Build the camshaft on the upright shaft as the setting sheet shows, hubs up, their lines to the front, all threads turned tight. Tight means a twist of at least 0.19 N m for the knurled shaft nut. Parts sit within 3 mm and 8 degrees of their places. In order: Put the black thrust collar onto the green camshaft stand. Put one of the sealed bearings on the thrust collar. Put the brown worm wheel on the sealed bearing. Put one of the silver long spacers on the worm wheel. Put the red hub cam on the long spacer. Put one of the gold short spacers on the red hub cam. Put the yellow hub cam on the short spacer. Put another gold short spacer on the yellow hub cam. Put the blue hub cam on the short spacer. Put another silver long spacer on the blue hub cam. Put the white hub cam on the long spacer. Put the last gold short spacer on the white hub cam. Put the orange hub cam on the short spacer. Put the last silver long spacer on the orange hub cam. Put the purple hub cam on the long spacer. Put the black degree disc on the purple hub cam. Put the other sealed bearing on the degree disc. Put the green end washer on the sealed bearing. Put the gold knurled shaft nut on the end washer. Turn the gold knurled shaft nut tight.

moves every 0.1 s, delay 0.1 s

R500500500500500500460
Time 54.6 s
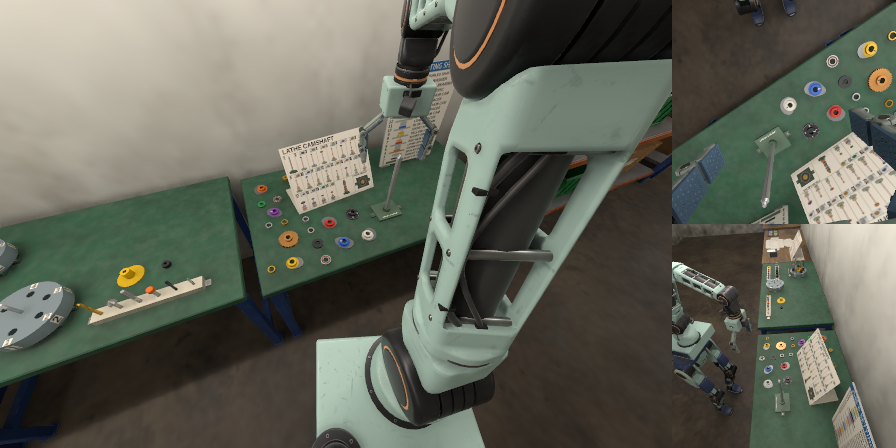C551 R532584375499600500400499494138e525500289

R497506500501500500460
R492516499502500499460
R486528499503499499460
R482536500505499500460
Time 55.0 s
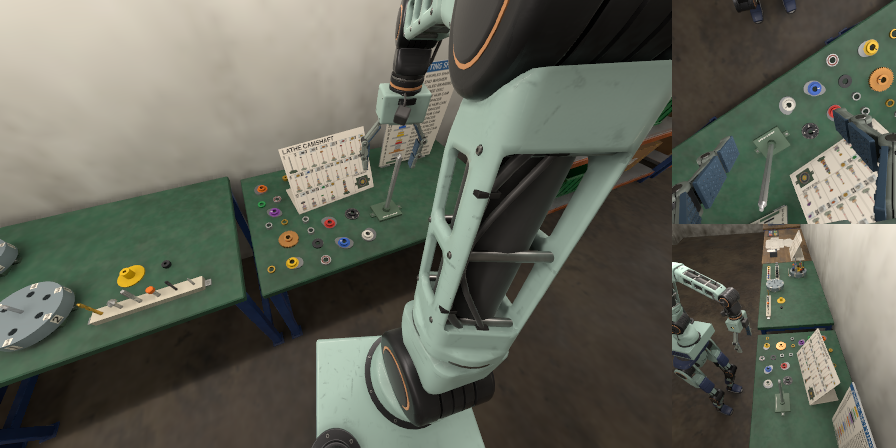C551 R528593375500600503400500493091e525500288

R480542501508499501470
R477545502510499501500
R475547502511498501500
R474547503512498501500
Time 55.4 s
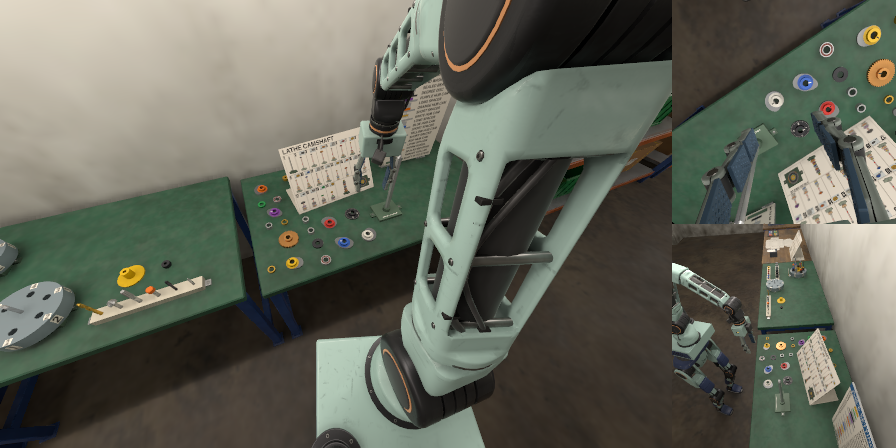C551 R519611376499599516400500492068e523500288

R473547503513498502500
R472546503513498502500
R471545503512498501500
R469545503512498502500
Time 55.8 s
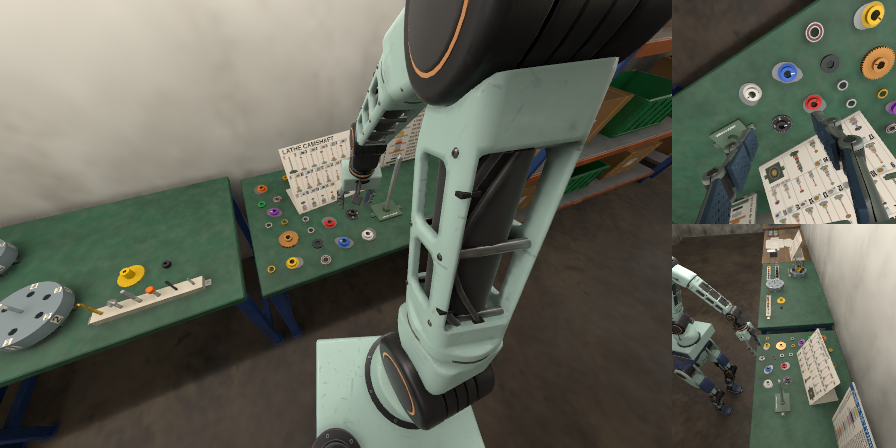C551 R506633377496594535401500489068e518502293

R469545502512498502500
R469545500512498502500
R468544500511498502500
R469544499510499502500
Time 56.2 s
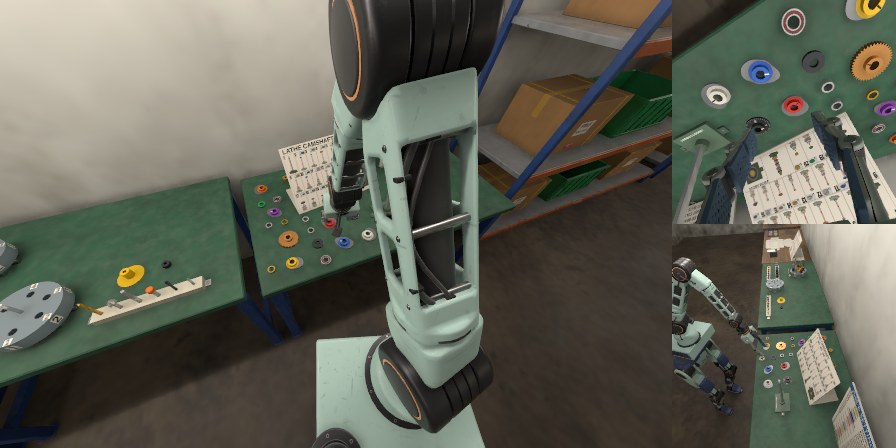C551 R494650378494587548401500487068e505511305

R469545499508499501500
R469546499506499501500
R472542499504499501500
R478538499
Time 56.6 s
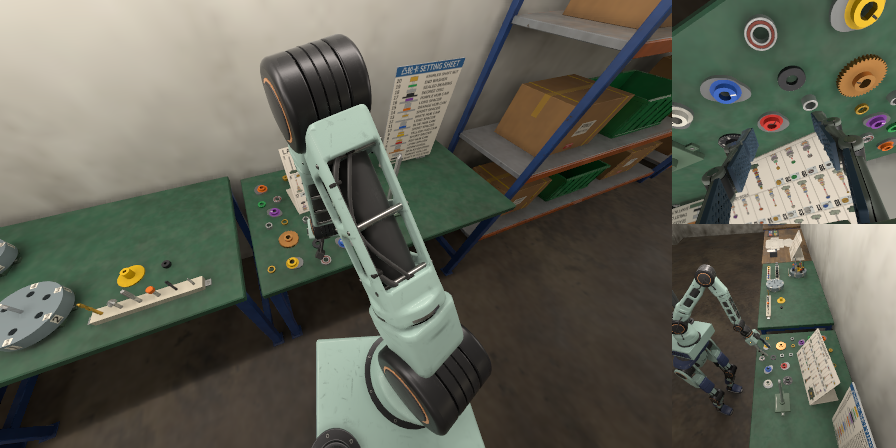C551 R482670377492582556401500486068e488527316

R484529500
R489520501
R494511501
R498505501
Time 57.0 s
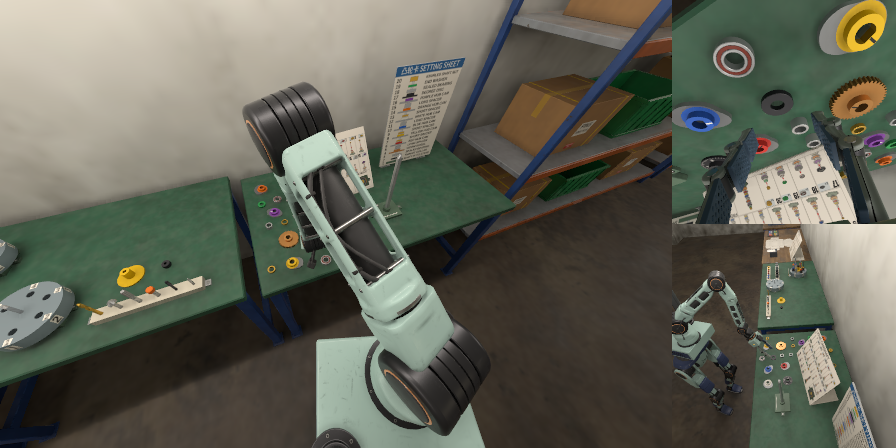C551 R477679377492582557401500485068e482536320

hold
R501500500
hold
R501503502
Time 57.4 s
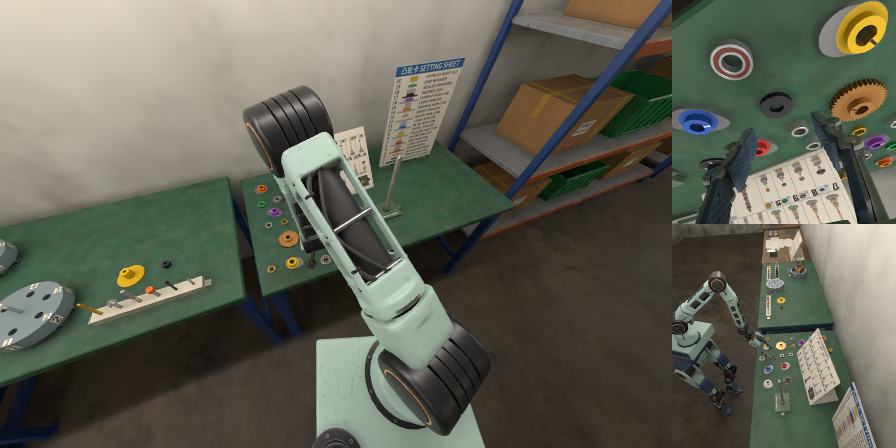C551 R477679378492582557401500485068e482536320

R502509505
R503516508
R502523511
R501523511
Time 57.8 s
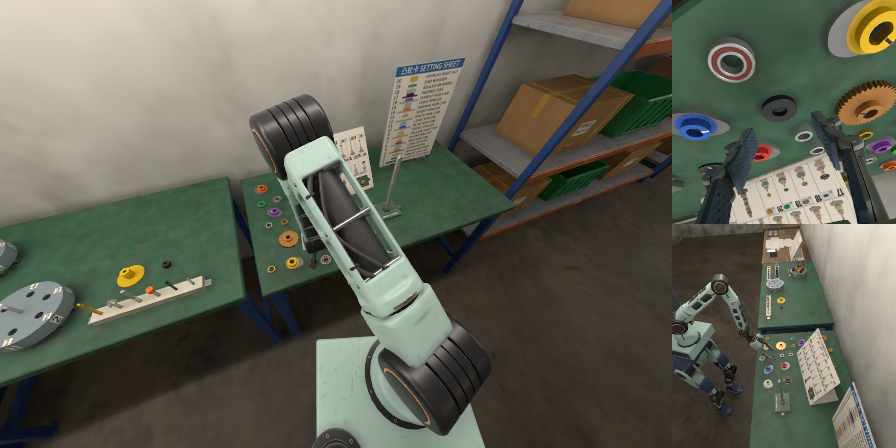C551 R478687382492582556401500485068e482542325

R501517509
R500510505
R499506503
hold
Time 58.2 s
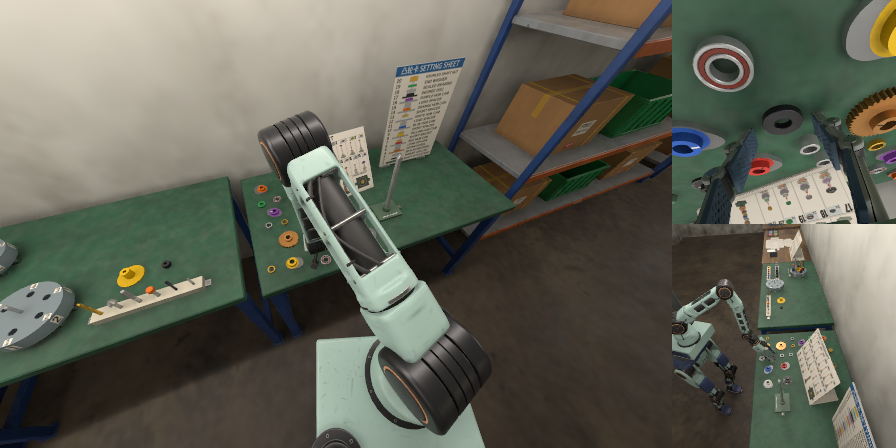C551 R478691384492582556401500485068e481548328

R500501501
R500500500500500500460
R500500500500500500460
R500500500500500500460
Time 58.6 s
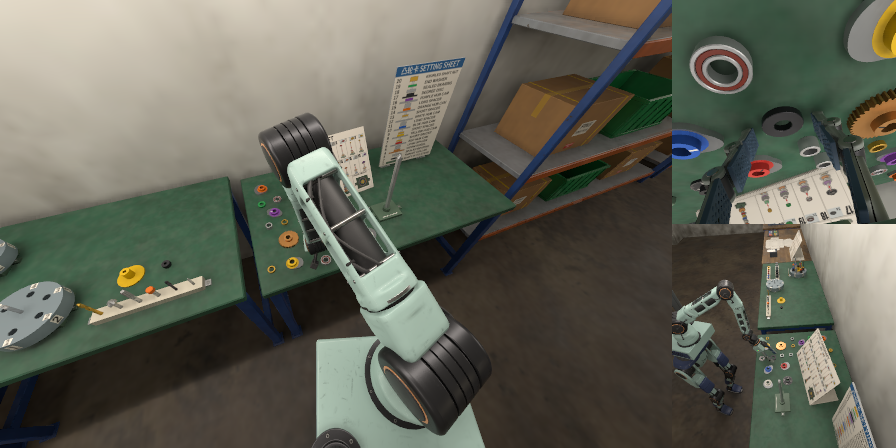C551 R478692384492582557401500485055e481548328

R500500500500500500460
R500500500500500500460
R500500500500500500490
R500500500500500500490
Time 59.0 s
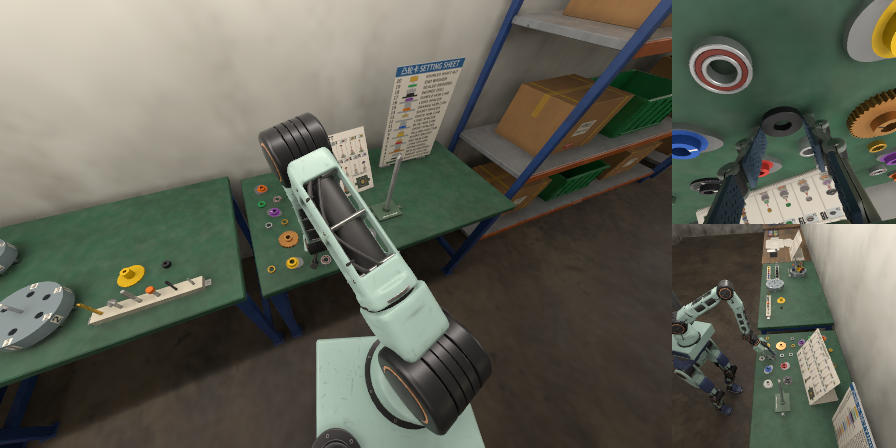C551 R477692384492582556401500485046e482548328

R500500500500500500490
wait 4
R500493500
R501484501
R506474504
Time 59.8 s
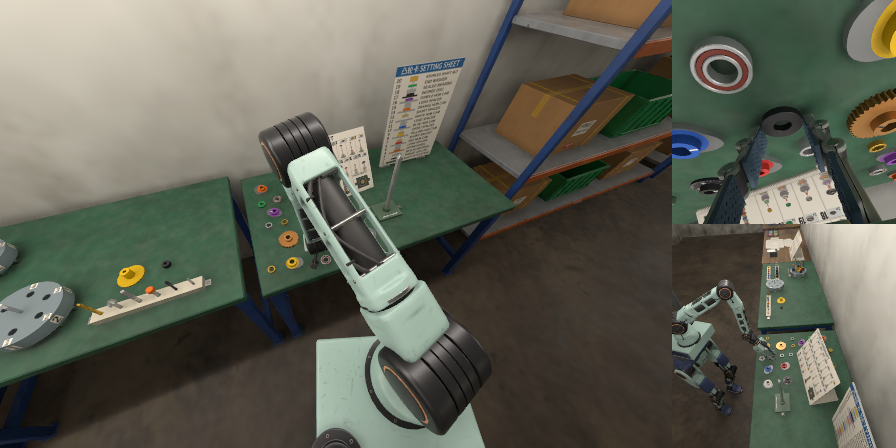C551 R478690384492582557401500485046e482545327

R513469507
R521465512
R527463516
R530462518
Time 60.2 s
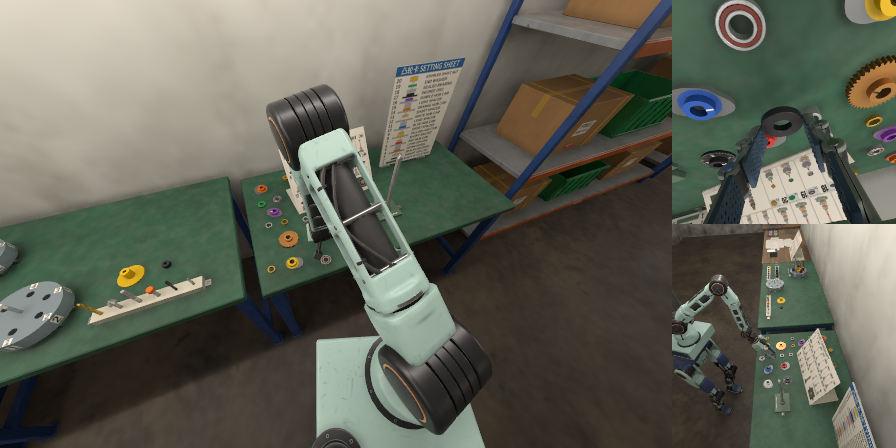C551 R486674389492582556401500485046e493532324

R530461517
R527460516
R526458516499500500500
R525457515
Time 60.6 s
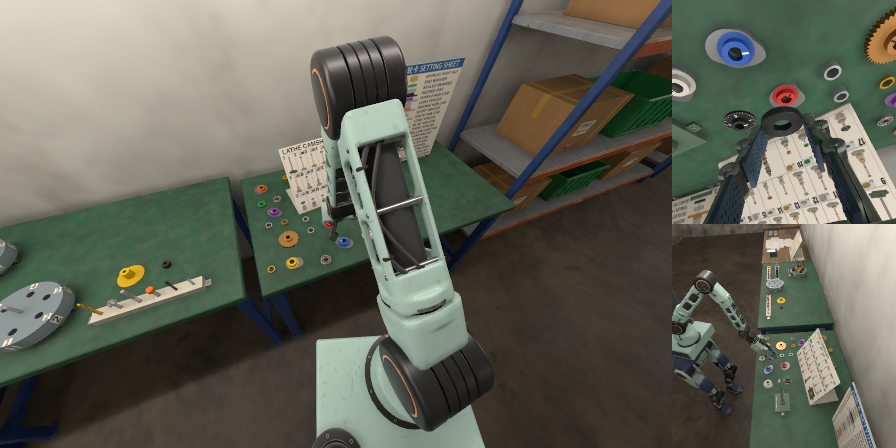C551 R497659395491582556401500485046e509519319

R524457514
R523457514500501499500
R523457514500502499500
R523456515500504500500
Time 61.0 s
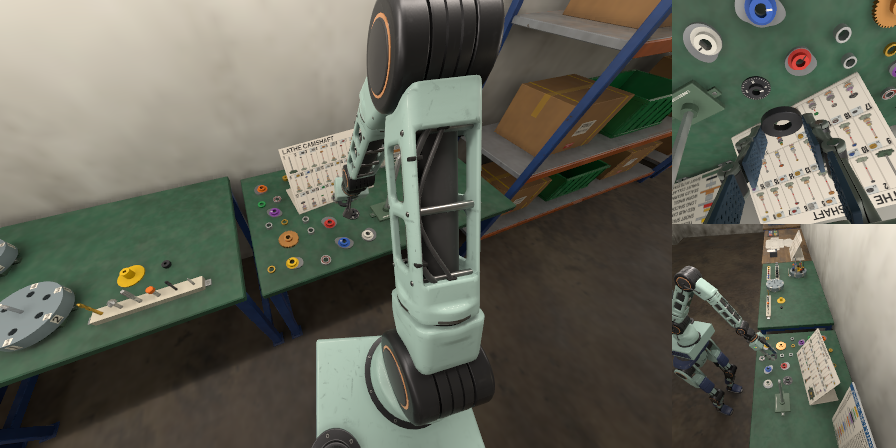C551 R507640401492583555401500486046e520510310

R524457514500507500500
R525457515501509500500
R526458516501510500500
R529461518501511500500
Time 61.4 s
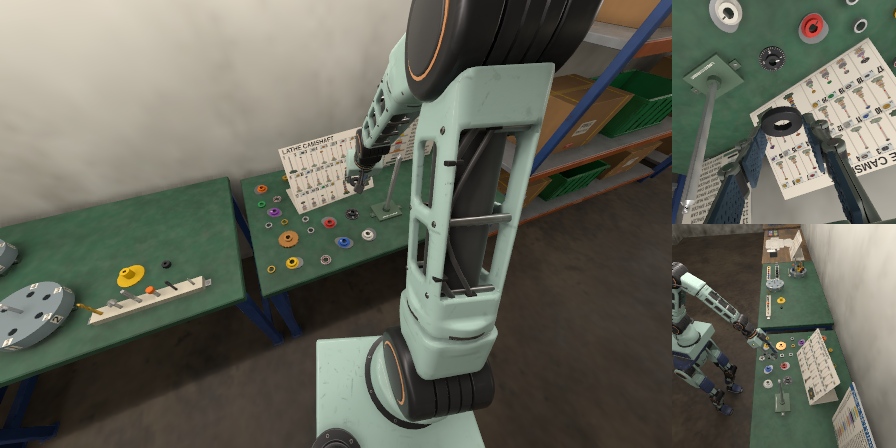C551 R519619408499583556400500498046e524505302

R532463519501512500500
R535469520501511499500
R538474522501511499500
R542482525501511500500
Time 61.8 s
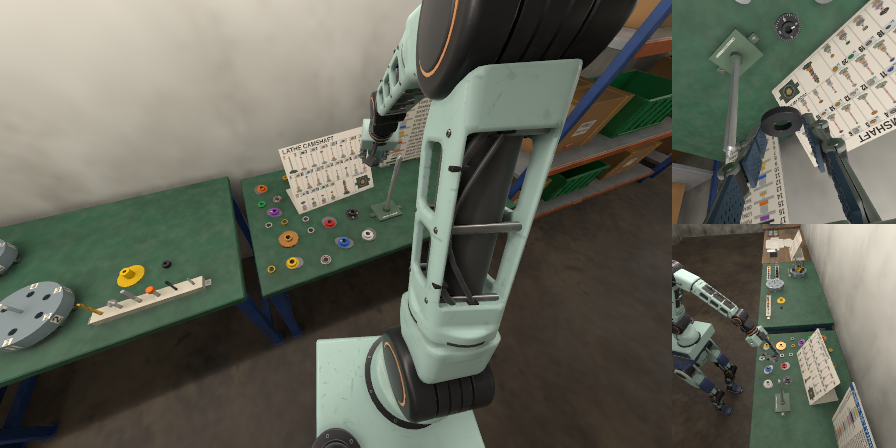C551 R532606416507583556401500513046e524505301

R542491525501510500500
R539499522501508499500
R532504518501506499500
R522506513
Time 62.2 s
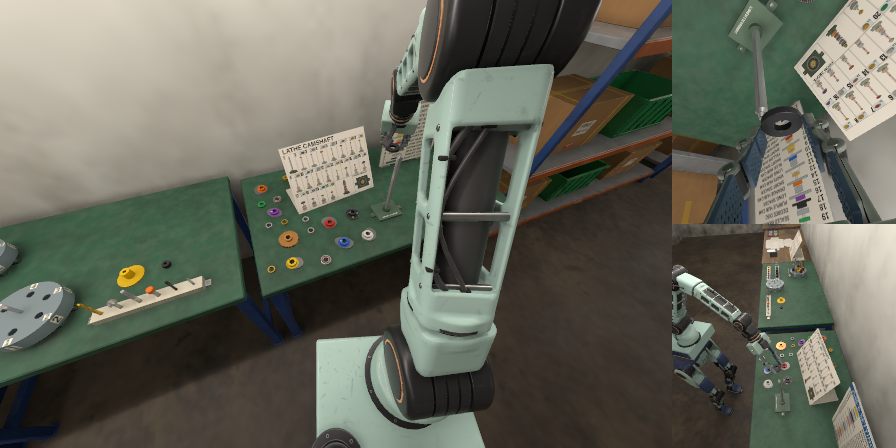C551 R549603426515582554404500527046e527510310

R514505509501501500500
R507502504
hold
hold
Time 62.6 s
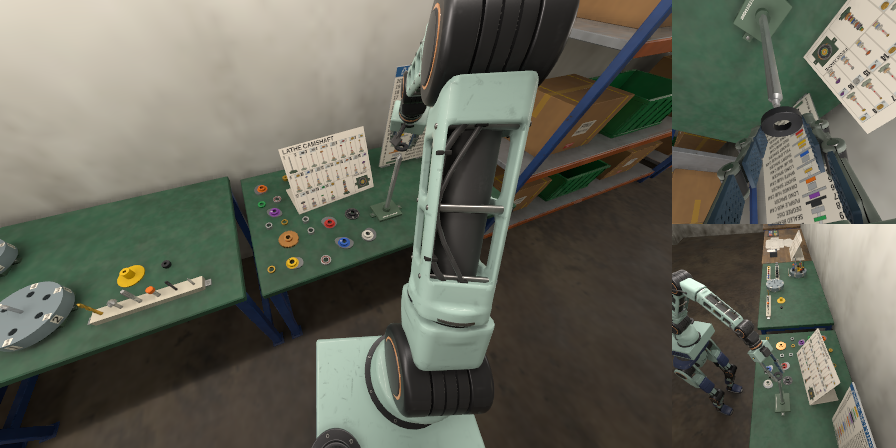C551 R554605429516582555404500528046e529511312

hold
R501500500
R502504501
R503511503
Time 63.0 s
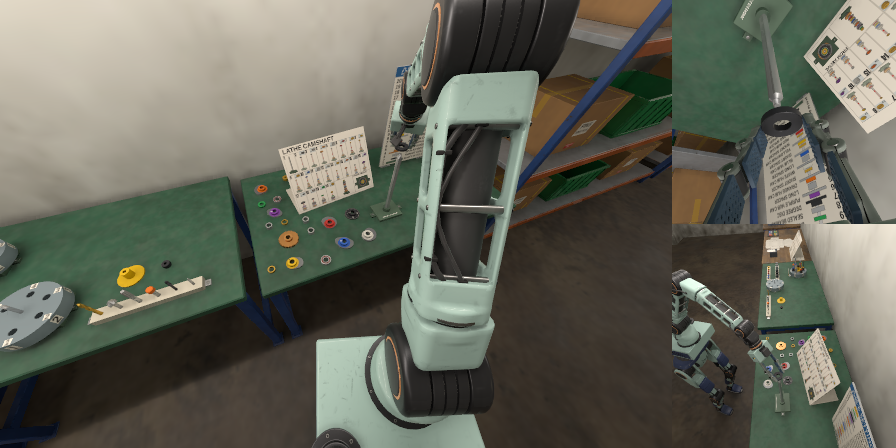C551 R554605430516582555404500528046e529512313

R504516503
R502517502
R500515500
R499513499
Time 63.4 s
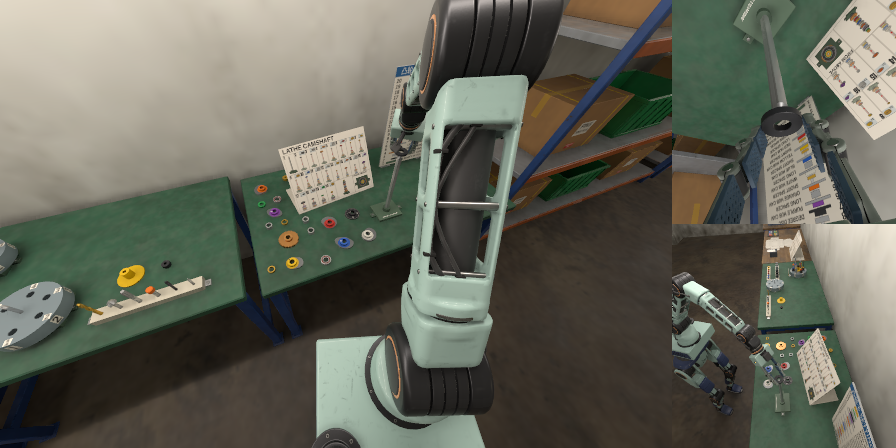C551 R555613430516582555404500528046e530514316

R500511500
R500510500
R500512500
R500518499
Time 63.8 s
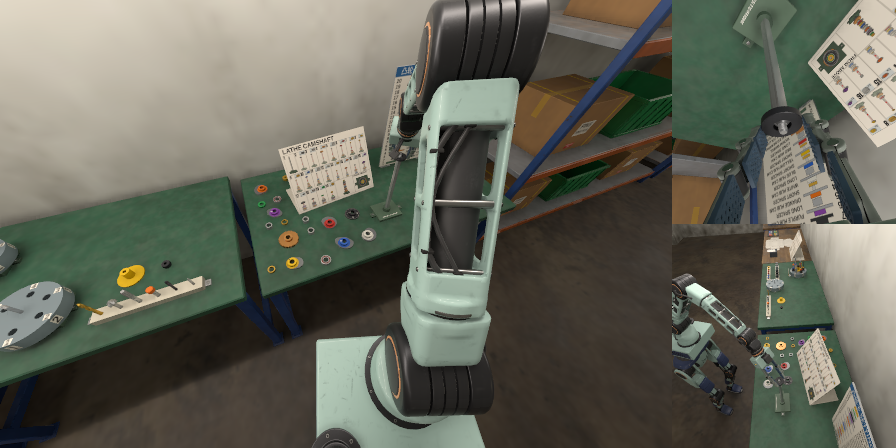C551 R555618431516582555404500528046e530515318

R500526499
R500535499
R499541499
R499544499
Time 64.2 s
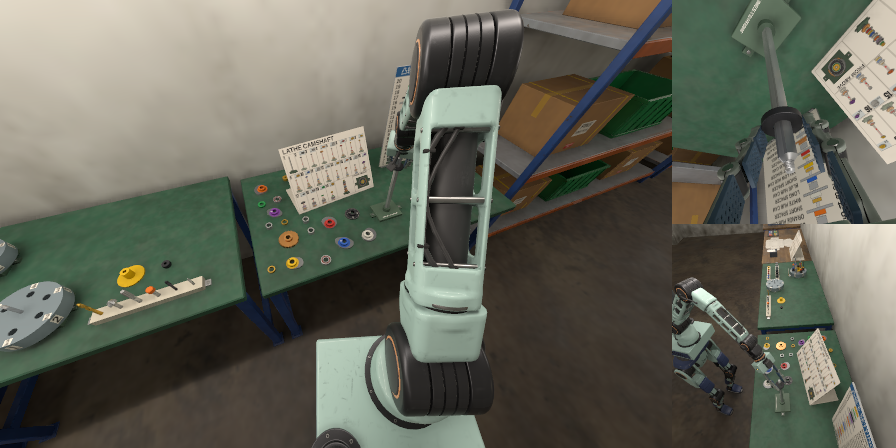C551 R555634430517582555404500529046e529521324

R499543499
R499542499
R499543499
R499543499
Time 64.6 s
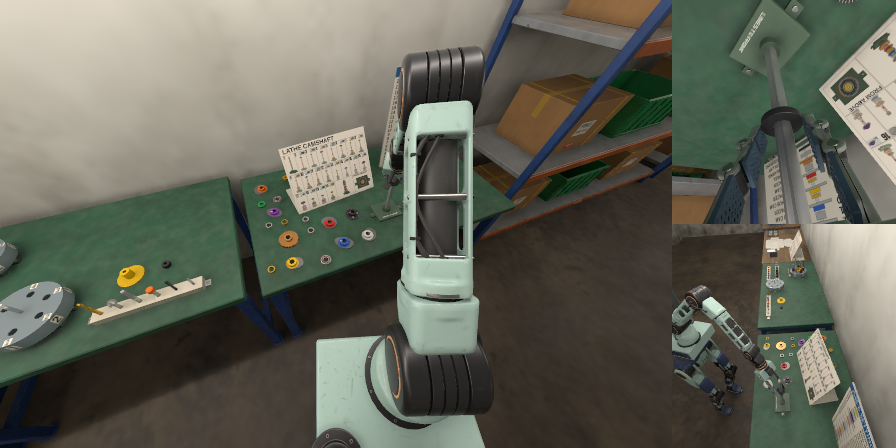C551 R555651430517582555404500529046e529530333

R499542499
R499543499
R499543499
R499542499
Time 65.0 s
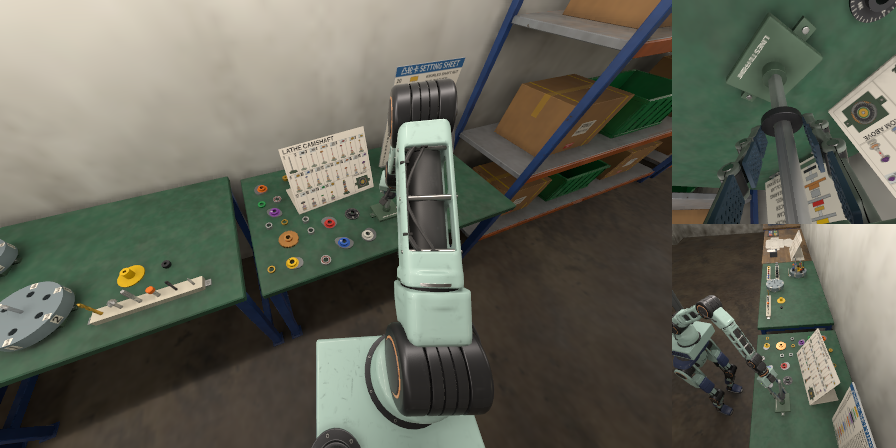C551 R555671430517582555404500529046e529542341

R499537499
R499528499
R499517499
R499509499
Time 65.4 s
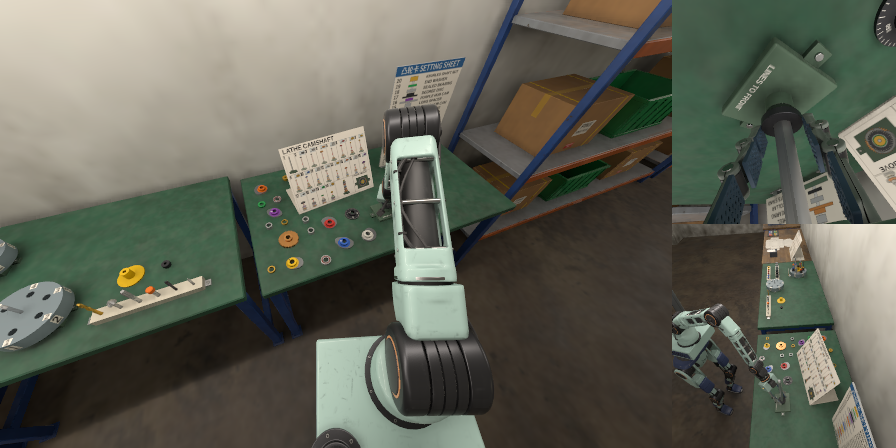C551 R556682430517582555404500529046e529552345

R499505499
R499503499
R499502499499500501522
hold
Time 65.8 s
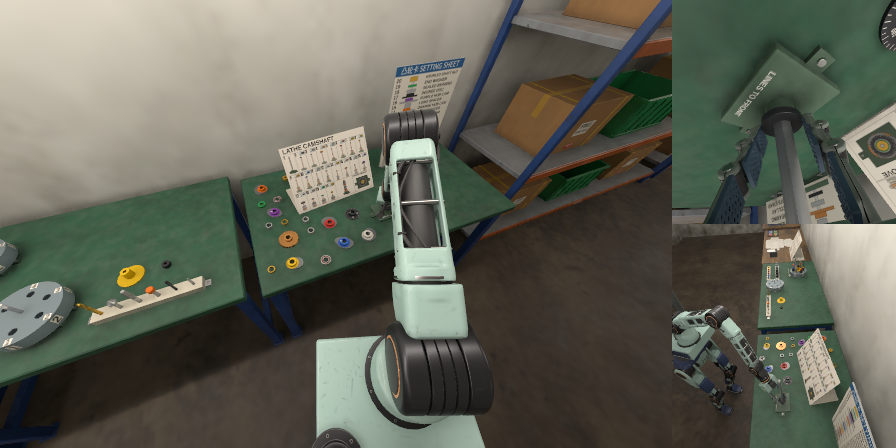C551 R555683430516582555404500529047e530553346

R499501500500500500500
hold
hold
R501499500
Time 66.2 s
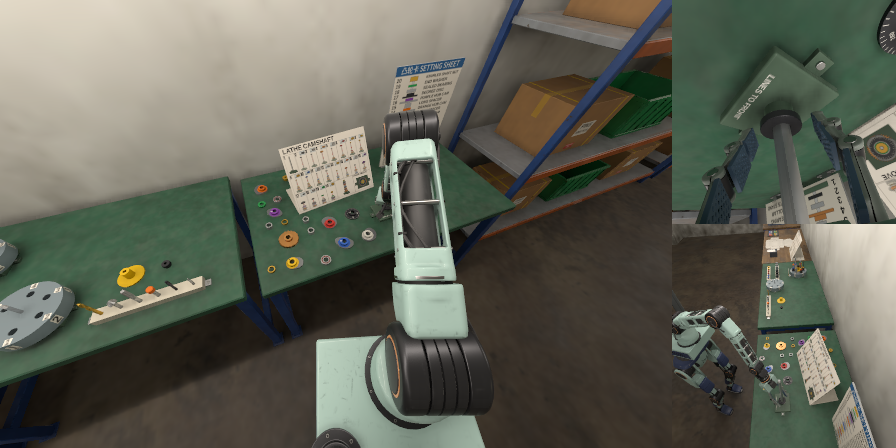C551 R555683430516582555404500529068e530553346

hold
hold
hold
R498491494
R496482488
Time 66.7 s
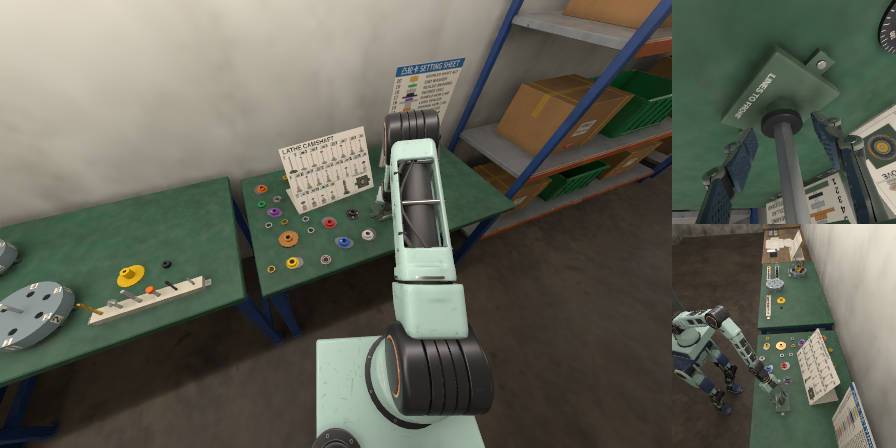C551 R555683430516582555404500529068e530551345

R494472481
R492470476500500500494
R487473468
R481480461501500499500
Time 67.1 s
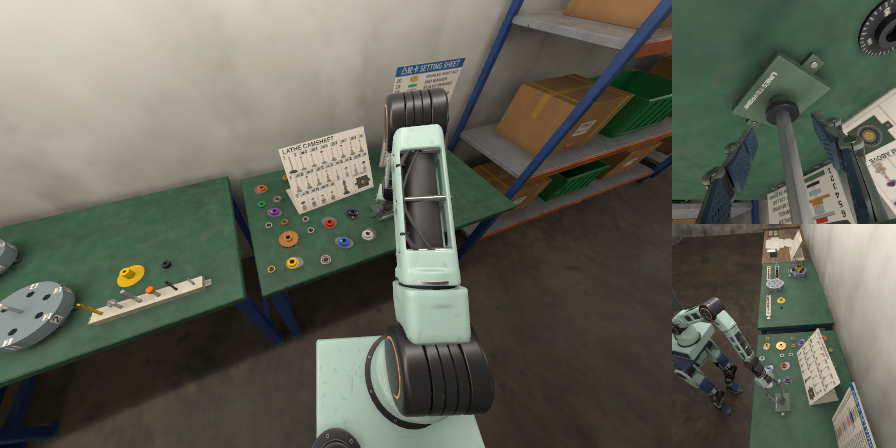C551 R552671421516582556404500529064e526537338

R476491458502500499500
R472500458502500499500
R468502463502500499500
R461500467502500499500
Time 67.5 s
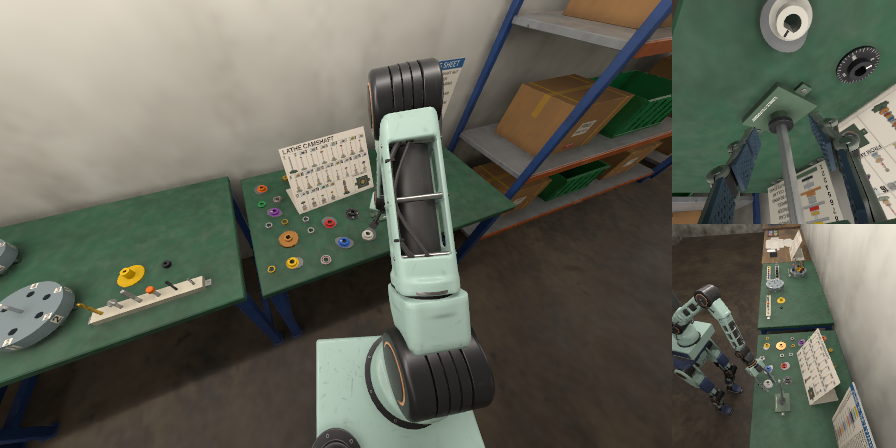C551 R542668403517580558404500528062e514531331

R459498470502501499500
R457497471501502499500
R458499471500502500500
R458501471500502500500
